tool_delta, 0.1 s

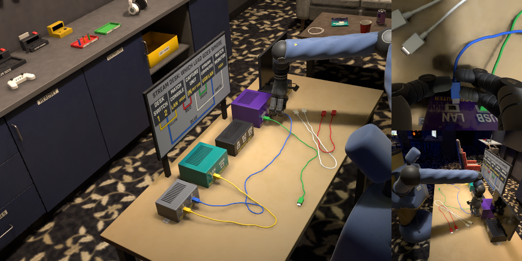R 251 1185 1776, -6 99 -11, -47 -12 -87, 7, tips 0 -19 159, 15 6 160, -15 15 159. Base. Camera 2022, -7 57 82, 99 13 0

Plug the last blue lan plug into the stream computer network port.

R500501499500500500493t500515491i500487493m500488494 B500500500
